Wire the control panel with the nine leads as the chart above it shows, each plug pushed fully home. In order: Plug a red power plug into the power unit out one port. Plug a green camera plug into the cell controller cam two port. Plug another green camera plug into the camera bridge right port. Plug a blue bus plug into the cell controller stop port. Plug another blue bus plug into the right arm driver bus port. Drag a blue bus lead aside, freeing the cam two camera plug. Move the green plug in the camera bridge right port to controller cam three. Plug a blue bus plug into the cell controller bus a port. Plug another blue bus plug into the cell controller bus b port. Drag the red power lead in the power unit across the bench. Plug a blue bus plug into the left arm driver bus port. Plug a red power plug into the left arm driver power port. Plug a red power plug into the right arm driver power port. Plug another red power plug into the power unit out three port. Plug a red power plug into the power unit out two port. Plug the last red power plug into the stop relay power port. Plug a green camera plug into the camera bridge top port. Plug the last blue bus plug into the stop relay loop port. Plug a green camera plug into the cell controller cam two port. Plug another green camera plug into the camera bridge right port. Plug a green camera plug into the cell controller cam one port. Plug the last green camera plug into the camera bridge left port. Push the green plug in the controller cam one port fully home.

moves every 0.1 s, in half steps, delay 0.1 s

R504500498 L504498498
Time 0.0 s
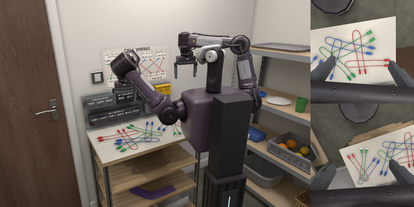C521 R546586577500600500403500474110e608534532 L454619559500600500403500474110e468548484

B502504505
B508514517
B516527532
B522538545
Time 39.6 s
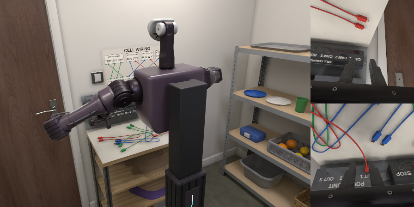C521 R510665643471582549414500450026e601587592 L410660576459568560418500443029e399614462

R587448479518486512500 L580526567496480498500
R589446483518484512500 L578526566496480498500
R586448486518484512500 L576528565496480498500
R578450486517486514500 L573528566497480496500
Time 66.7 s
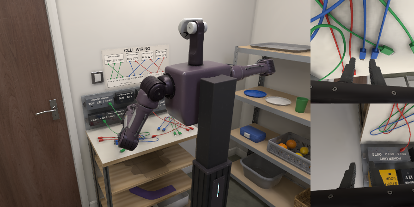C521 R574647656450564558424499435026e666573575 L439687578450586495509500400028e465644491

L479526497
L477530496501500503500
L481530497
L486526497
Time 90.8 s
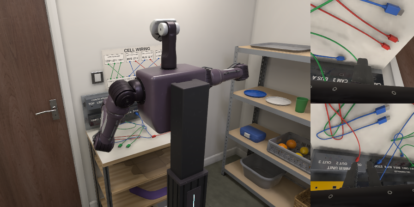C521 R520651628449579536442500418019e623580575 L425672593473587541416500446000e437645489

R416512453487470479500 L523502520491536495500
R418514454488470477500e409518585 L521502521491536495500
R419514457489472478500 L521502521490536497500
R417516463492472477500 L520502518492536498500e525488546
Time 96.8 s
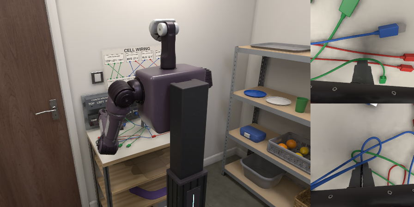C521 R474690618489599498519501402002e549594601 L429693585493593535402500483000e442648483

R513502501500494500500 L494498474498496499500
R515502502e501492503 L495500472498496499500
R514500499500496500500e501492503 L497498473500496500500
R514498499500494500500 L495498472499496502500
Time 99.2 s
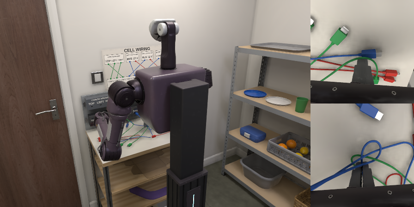C521 R479690619490599498525501403002e552593602 L426693573492594533403500477000e446649475

hold
hold
hold
hold
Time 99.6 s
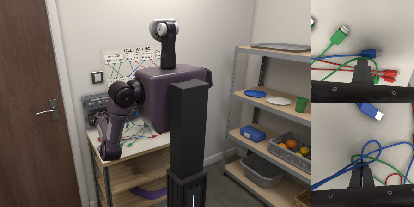C521 R479690619490599498525501403002e552593602 L426693573492594533403500477000e446649475

L500484504506496501500
L498468508511492504500
L497458510518486505500
L498450512521482507500
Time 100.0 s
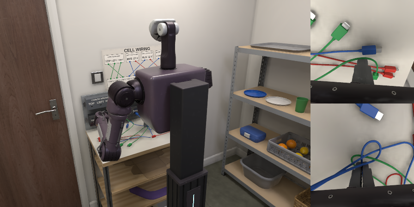C521 R479691619490599498525500403002e552593602 L426688575489592538404500472000e444649471

L498444512525482509500
L499440511526480510531
L501438514523482508500
L504434521518486508500
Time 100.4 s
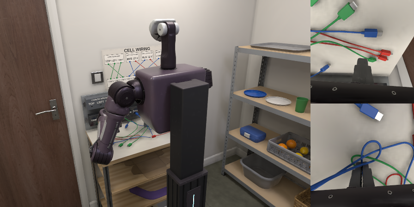C521 R479690619490599498525501403002e552593602 L425676578476583551409500458000e434644463

L505428532515490506500
R503500499 L506424542509494505500
L510418551
L511416554502498501500
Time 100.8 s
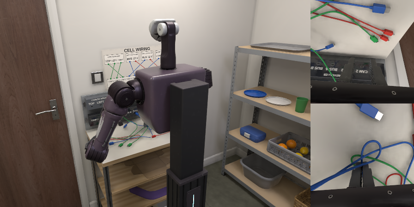C521 R479691619490599498525501403002e552593602 L426660586469577556412500452031e437646474

L513416555
L511418554
L505432553
L496452553
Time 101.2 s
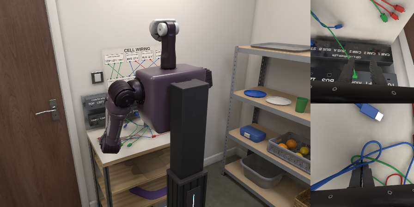C521 R479691619490599498525501403002e552593602 L428643598469577556412500452031e446646495

L485474551
L481492551
L478504547
L476510544
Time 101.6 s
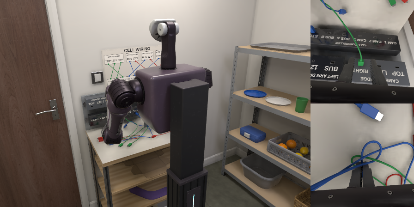C521 R479691619490599498525501403002e552593602 L424639610469577556412500452031e442641505

L479510534
L486508524
L493502512
hold
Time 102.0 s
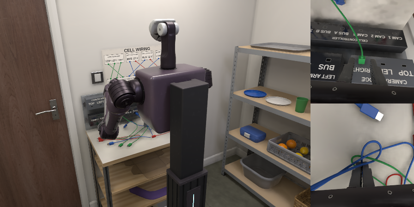C521 R479691619490599498525501403002e552593602 L420641618469577556412500452031e438638508

hold
hold
L496506507
L491512516
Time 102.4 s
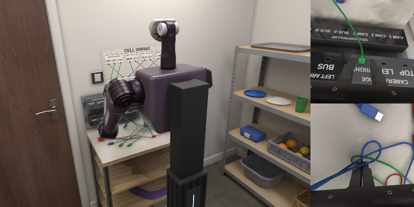C521 R479691619490599498525501403002e552593602 L420641618469576556412500452031e437637508

L486514522
L484518528
L485518526
L488516521
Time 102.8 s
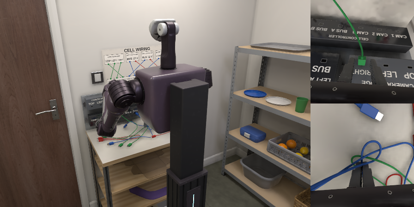C521 R479691619490599498525501403002e552593602 L417645624469577556412500452031e434634510

L491510516e485482515
L494506510
L495502504
hold
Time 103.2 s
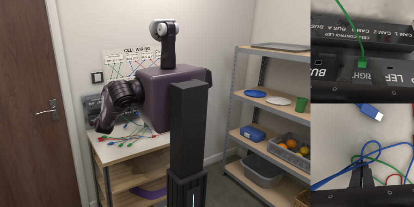C521 R479691619490599498525501403002e552593602 L415648628469576556412500452031e432632512

L502498497
L502498497500500500469
hold
hold
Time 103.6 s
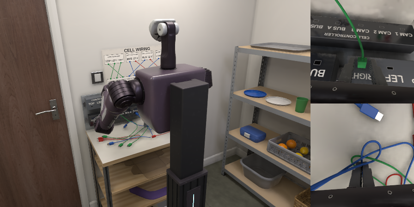C521 R479691619490599498525501403002e552593602 L415648628469577556412500452031e432632512

hold
hold
hold
hold
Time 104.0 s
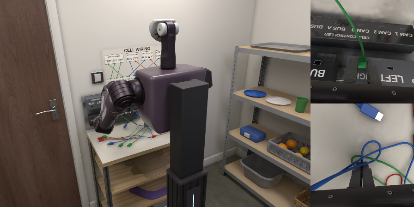C521 R479691619490599498525501403002e552593602 L415648628469577556412500452017e432632512

hold
L503498495
L505498491
L507498488
L510498483
L512498479
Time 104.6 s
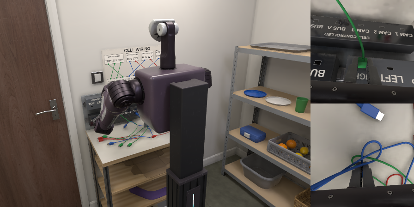C521 R479691619490599498525500403002e552593602 L415648627469576557413500451017e432633511

L513498477
L513496477
L510500478
L511500476
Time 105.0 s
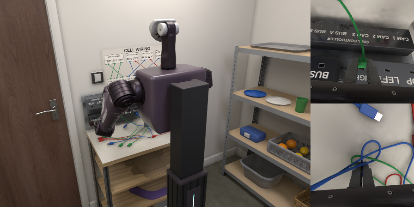C521 R479690619490599498525501403002e552593602 L418647622469576557412500452017e433635508

L513500473
L513498473
L512498475
L508498486
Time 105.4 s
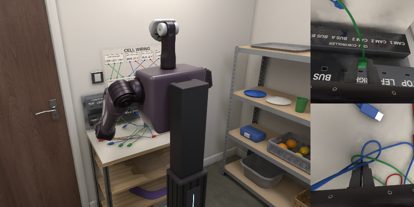C521 R479691619490599498525501403002e552593602 L420648617469576556412500452017e435638504

R501498498 L503498495
hold
hold
L511498481
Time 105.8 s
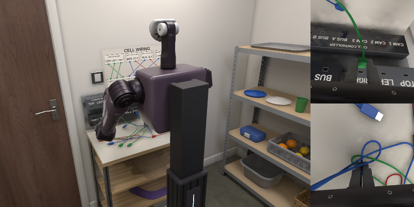C521 R479691619490599498525500403002e552593602 L421648617469577556412500452017e435639504

L521500462
L527512451
L526526453498500499500
L523550467497502498500
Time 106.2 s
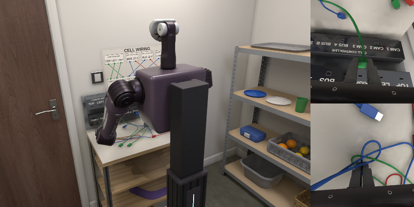C521 R479690619490599498525501403002e552593602 L426651608469577556412500452017e437643496

L516570484495502497500
L508586502493500496500
L502592517493500496500
L496580528495500497500e477480521
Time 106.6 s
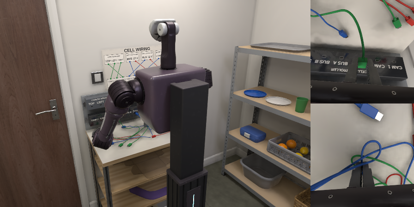C521 R479691619490599498525501403002e552593602 L428669608471580552412500452017e432642492

L490560534
L482538540
L480522544
L481510538
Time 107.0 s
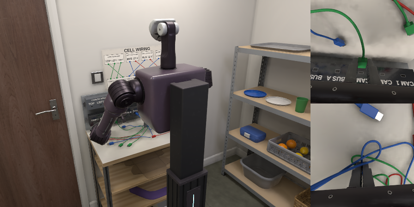C521 R479691619490599498525501403002e552593602 L424679617472581551412500452017e430638499

L486504529
L492500514
L499498502500500500500
hold
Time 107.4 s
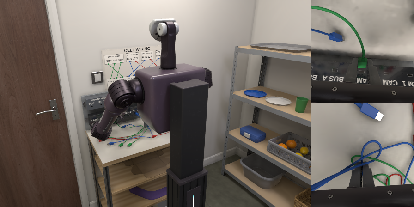C521 R479691619490599498525501403002e552593602 L422680621472581551412500452017e430636503

L501498498
hold
L499498502
L493498508498500499500
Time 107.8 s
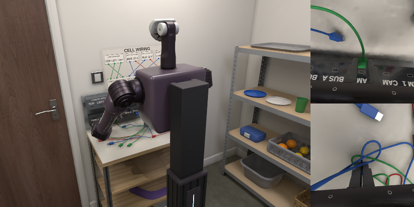C521 R479691619490599498525501403002e552593602 L422680621472581551412500452017e430636503

L489496517
L487496520
L485498519498500499500
L490498515
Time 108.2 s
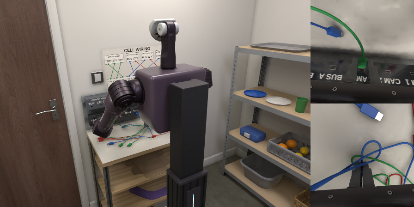C521 R479691619490599498525501403002e552593602 L419680626473582550412500452017e431634508

L495496509
L496498507
L495496509
L492498514
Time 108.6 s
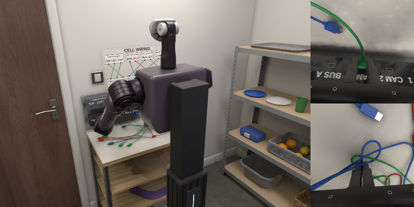C521 R479690619490599498525501403002e552593602 L418680627473582549412500452017e431632511

L491498516
L490498517
L489500519
hold
